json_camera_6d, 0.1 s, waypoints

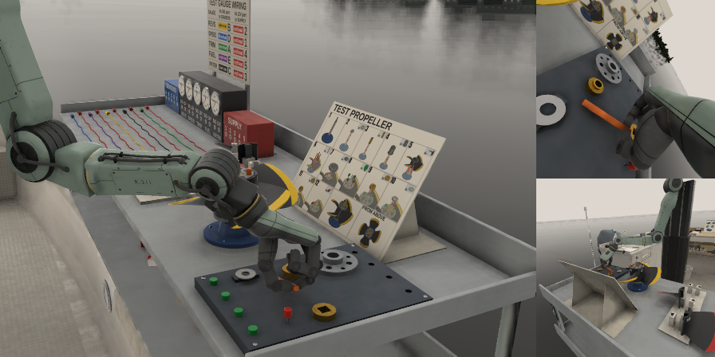R 50 203 1048, 13 99 7, 93 -15 35, 0, tips 23 42 128, 25 67 131, 8 54 76, -13 52 67. Base. Camera 1466, 1 -94 -33
{"arm": {"position": [0.050, 0.203, 1.048], "rotation": [-0.353, -0.015, 0.935, 0.926, -0.146, 0.347], "gripper": 0.000, "thumb": [0.023, 0.042, 0.128], "index": [0.025, 0.067, 0.131], "middle": [0.008, 0.054, 0.076], "ring": [-0.013, 0.052, 0.067]}, "base": [0.000, 0.000, 0.000]}

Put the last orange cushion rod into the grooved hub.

{"arm": {"position": [0.047, 0.181, 1.047], "rotation": [-0.319, 0.214, 0.923, 0.923, -0.153, 0.354], "gripper": 0.000, "thumb": [0.023, 0.046, 0.126], "index": [0.025, 0.064, 0.129], "middle": [0.008, 0.054, 0.076], "ring": [-0.013, 0.052, 0.067]}, "base": [0.000, 0.000, 0.001]}
